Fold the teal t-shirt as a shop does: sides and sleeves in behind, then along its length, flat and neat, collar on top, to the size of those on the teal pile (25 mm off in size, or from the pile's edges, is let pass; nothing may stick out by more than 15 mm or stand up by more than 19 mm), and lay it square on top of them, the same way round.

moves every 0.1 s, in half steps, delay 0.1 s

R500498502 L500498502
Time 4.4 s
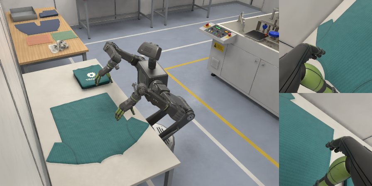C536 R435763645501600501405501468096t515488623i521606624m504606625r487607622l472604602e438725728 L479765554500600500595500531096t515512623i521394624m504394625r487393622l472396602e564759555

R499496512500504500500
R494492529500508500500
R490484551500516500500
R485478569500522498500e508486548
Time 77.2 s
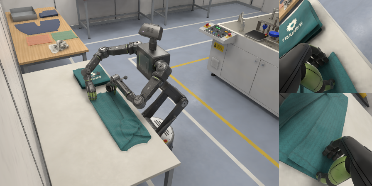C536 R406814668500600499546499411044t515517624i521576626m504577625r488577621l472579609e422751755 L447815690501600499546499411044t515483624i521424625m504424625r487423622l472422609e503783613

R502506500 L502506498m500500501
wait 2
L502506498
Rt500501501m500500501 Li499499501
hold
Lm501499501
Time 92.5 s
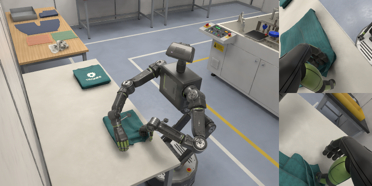C536 R480810527505599491546490412046t515516624i521577625m504578626r487578622l473580609e482756623 L519810549504600492546491412046t515484625i521422626m504423625r488422621l472420610e592774500

R502492502 L502492500
R500486504498500498500 L500484502
R500478504498500498500 L500478502
R500470504 L500472504
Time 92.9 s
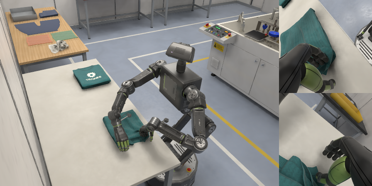C536 R480809526507599488546486412046t515516624i521577625m504578626r487578622l473580609e482756624 L520809548505600492546490412046t515484625i521422626m504423625r488422621l472420610e592773499

R500466506498500500500 L500468504
R499462508e491478509 L500464504
R499462508e490470507 L500464506
R500470506 L500472506
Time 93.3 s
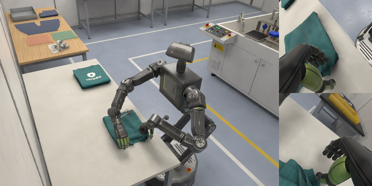C536 R480802526507599487545485412046t515516624i521577625m504578626r487578622l473580609e480753626 L520802548505600492546490412046t515484625i521422626m504423625r488422621l472420610e590771498

L500486504
R500496504
hold
hold
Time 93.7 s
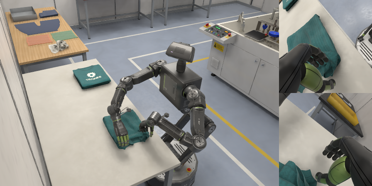C536 R480799527507599487545485412046t515516624i521577625m504578626r487578622l473580609e479750626 L519799548505600492546490412046t515484625i521422626m504423625r488422621l472420610e589769498

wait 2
R495496514t500494500i500506500m500506500r500506499l500506500 L495498510t500505500i500495500m500495500r500494500l500495500
R492498525502500502500t500482500i500518500m500518500r500517500l500514498 L487498519502500502500t500517500i500483500m500483500r500482500l501488499
R490498529504500504500t500474499i500527499m500526500r500526500l500521494 L486498523t500527499i500473499m500475501r500473500l500481495
R490498527506500504500t500478498m500521499r500521500 L486500521502500502500t500522498m500478500r500478500l501487495
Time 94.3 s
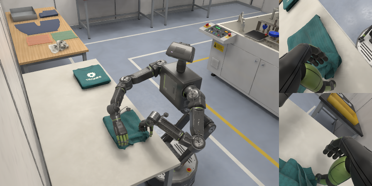C536 R478799529506599488546486412061t515509625i521585626m504585626r487585622l473587609e477750629 L518799550504600492546491412059t515490625i521416626m504416626r488415622l472413610e587770499

R492498525l499510495 L488500521502500504500l499489494
R494498523504500502500t500496499 L489500519504500504500t500504499
R494498523504500502500 L491498517i500499500l499496498
R494498521504500502500 L491498517502500502500l500498499
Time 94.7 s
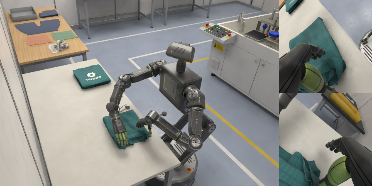C536 R476799534504600491546490412096t515488623i521606624m504606625r487606622l472602604e475748632 L515799554502600495546494411096t515512623i521395624m504394626r488393622l472397603e584772500

R493500519504500502500 L491500517502500502500
R493500517504500502500 L493500515
R495500516 L493500513502500502500
R497500514502500502500 L495502512502500502500
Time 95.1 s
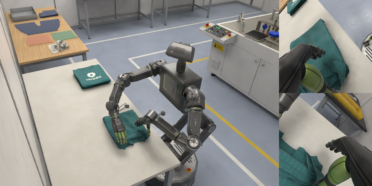C536 R474800538503600495546494411096t515487623i521606624m504606625r487606622l472602604e474747634 L513800557502600496546496411096t515512623i521394624m504394626r488393622l472395602e582774501

R497502512502500502500 L497504512502500500500
R497504512502498502500 L497506510502500500500
R497508510 L497508508502500502500
R497512510502500500500 L499512508
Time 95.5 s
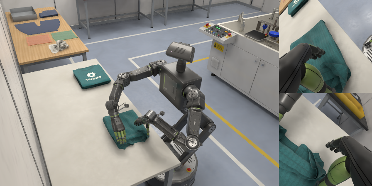C536 R473801541502600496546496412096t515487623i521606624m504606625r487606622l472602604e473747636 L512801559501600498546498411096t515512623i521394624m504394626r488393622l472395602e581775502

R497514508 L499514508
R498512506 L498512506502500500500
R500512504500500502500 L500512504
R502512502 L500512502
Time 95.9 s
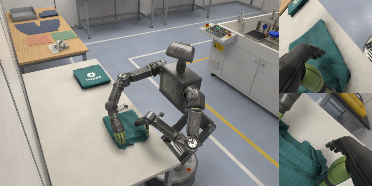C536 R472804542502600497546497412096t515487623i521606624m504606625r487606622l472602604e473749636 L511804561500600499546499411096t515512623i521394624m504394626r488393622l472395602e581777503

R502514502 L500512502500500502500
R502514502 L502512502
R502512502 L502512502
R500512502 L500512502
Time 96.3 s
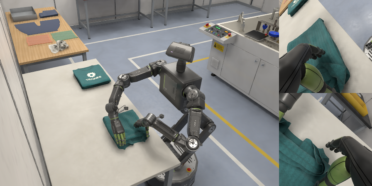C536 R472807542501600498546497411096t515487623i521606624m504606625r487606622l472602604e474750636 L511807561500600500546500411096t515512623i521394624m504394626r488393622l472395602e583778503

R500514504 L500514502
R500514504 L500514502
R500508502
hold
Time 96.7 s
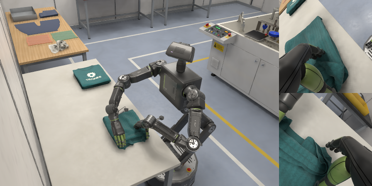C536 R472811542501600498546497412096t515487623i521606624m504606625r487606622l472602604e474752636 L511810560500600500546500411096t515512623i521394624m504394626r488393622l472395602e584779504

hold
hold
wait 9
R502498502t500509501i500491501m500489500r500491500l500491504 L502498502502500500500t500485501i500509501m500509499r500510500l500507504
R504498500502500500500t500512501i500488501m500487500r500489500l500489505 L504498500t500483501i500512501m500511499r500512500l500509505
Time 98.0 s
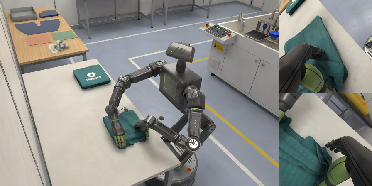C536 R472811542501600498546497411096t515487623i521606624m504606625r487606622l472602604e474753636 L511811560500600500546500411096t515512623i521394624m504394626r488393622l472395602e584779504

R504498498t500515501i500487500m500487500r500489499l500488504 L504500498t500485501i500513501m500512500r500511500
R504498496t500513501i500489500m500487501r500489500l500487501 L504500500t500487500i500512500m500513500r500511500l501506503
R502498498t500513500i500488500m500488500r500488500l500490500 L504498500t500486500i500511500m500513500r500511500l501508503
R502498498t500512500i500488500m500488500r500488500l500493499 Lt500487500i500510500m500512500r500511500l500509502
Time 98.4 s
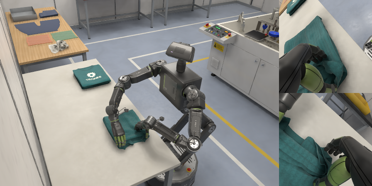C536 R473811541501600499546498411072t515503624i521590625m504590625r487592622l473585611e475752634 L512811560500600501546501411069t515493624i521410626m504409625r488407622l472405607e585779504

R502498498t500510500i500489500m500489500r500488500l500499499 L502498500t500496500i500511500m500512500r500511500l500511501
R504498498t500509500i500495500m500495500r500495500l500498500 L504500498t500498500i500505500m500505500r500510500l500512500
R504498498t500503500i500496500m500496500r500495500l500499500 Lt500498500i500505500m500505500r500505500l500505500
Rt500503500 L504498500t500501500i500501500m500500501r500507500l500507500
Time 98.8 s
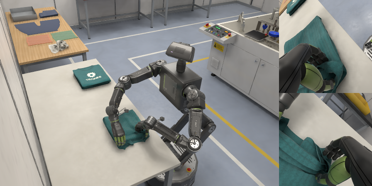C536 R473811540501600499546498411046t515515625i521576625m504576625r487578622l473578609e476752633 L512811559500600501546501411045t515483624i521423626m504424625r488422622l473419609e585779503

R502498500t500506499i500496499m500497499r500492500l500495500 L504498500t501486497i500510498m500505499r500506500l500507500
R502498498t501522496i500488498m500494499r500493500l500494500 L502498498t502471492i500517496m500509498r500506500l500507500
R504498498t502531491i500484496m500491498r500494500l500494500 L502498498t502471491i500517496m500510497r500504500l500505500
R504498498t501520495i500489498r500495500l500495500 L504498500t501488497i500508499m500507499r500505500l500505500
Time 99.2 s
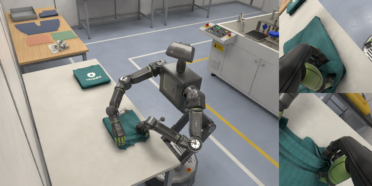C536 R473811539501600499546498411033t515524624i521570624m504572625r487571622l473573609e476752632 L513811558500600501546501411023t516469622i521433624m504429624r488429622l472427609e586778503

R502500498t500504499i500496500m500495500r500494500l500494500 L504498500t499504502i500501501r500507500l500507500
R502500498t499493503i500500501r500494500l500494500 Lt499508504i500499501m500502501r500507500l500506500
R504498498t499492503i500500501m500498501r500494500l500494500 L502498500t499508503i500499501r500506500l500505500
Rt499493503r500495500 L504498500t499507503m500501501l500503500
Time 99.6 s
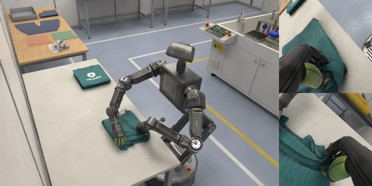C536 R474812538501600499546498411009t516539620i521561623m504564624r487564622l472566609e477753631 L513811558500600501546501411008t516461620i521440623m504436624r488437622l472435609e587778503

R502498500t500495502i500501501l500497500 L504498500t499505502i500499501l500503500
R502498498r500498500l500498500 L504498500t500504502r500502499
R502498498t500498501m500499501r500498500l500498500 L502498498l500502500
R502498500 L502498498r500502500
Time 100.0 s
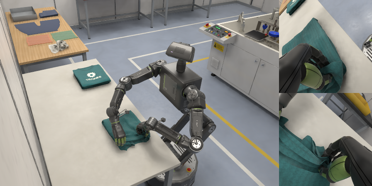C536 R474812537501600498546498411016t515532623i521562625m504563624r487559622l472561609e477753630 L514811557500600501546501411016t515468623i521438625m504436625r488440622l472439609e588778503

R502498500t500499500l500499500 Lt500501500
Rt500499500m500499500r500499500l500499500 Lm500501501l500501500
hold
hold
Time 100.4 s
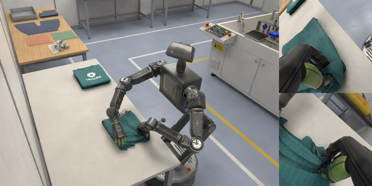C536 R474812537501600499546498411017t515530624i521562625m504562625r487558622l472559609e477753630 L514811557500600501546501411018t515470624i521438625m504437625r488442622l472440609e588778502

Li500500501r500501500
R502496502t501509498i500495499m500497499 L502498502t501491498i500505499m500503499
Rt502522493i500488497m500494498 Lt502477492i499512496m500507497
R502496502t504534484i499482493m500490495r500499500l500499500 L502496502t504466484i499519492m500510495r500501500l500501500
R502496502t504530484i499482493m500490496r500498500l500498500 Lt504470484i499517493m500509496l500502500
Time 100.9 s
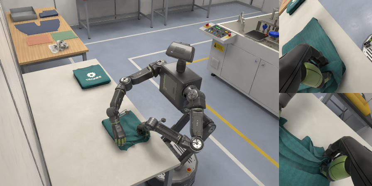C536 R475812536501600498546498411003t516540622i521557624m504558624r487557622l472559609e477753630 L514811557500600501546501411001t516459621i520444623m504442624r488443622l472441609e588778502

Rt504529484r500498500 Lr500502500
R500494502t504529484i499481492m501491497r500498500l500498500 L500496502t504473485i500518493m501507498l500502500
Rt504531483i499480491m501490496r500497500l500497500 Lt504473485i501520492m501508498r500503500l500502500
R502496502i500479491r500497500 L502496500t504472484i501521491m501509497l501503500
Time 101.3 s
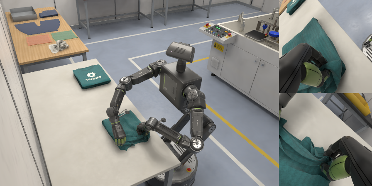C536 R475811536501600498546498411001t514541622i518557624m504556624r487555622l472557609e477752630 L514811556500600501546501411000t516457621i519443624m504444623r488445622l472443609e588777502

Rt506532483 Lt504471484i500522491m500510497r500503500
Rt506532482i503478491m501490496r500498500l501498500 Lm500510496l500502500
Ri500477490m501489496 Lt505470483i501523490r500502500l500502500
Rt504533482r500498500l500498500 Lt505469482m501510495r500502500l500502500
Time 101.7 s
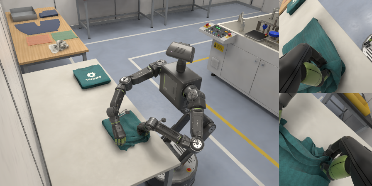C536 R475811536501600498546498411001t516541622i521558625m504556624r487552622l472554609e477752630 L514811556500600501546501411000t515457621i518443625m504445624r488448622l472446609e589777502

Rt504534481i498477490 Li501524489l500502500
Rm501489495r500498499l500498500
R500494502i498476490 L500496504500500502500
R500488502502502502500t505535480i499476489m500489495 L500490504502500502500
